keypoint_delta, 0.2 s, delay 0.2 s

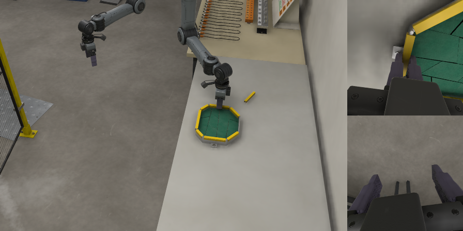R -473 1242 1909, 0 100 0, -46 0 89, 94. L 242 1260 1517, 0 100 0, -18 0 -98, 12. Base. Camera 1301, 0 66 75, 100 -1 0

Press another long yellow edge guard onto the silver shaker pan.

R500500500 L501500500497500482503500516 B500500500
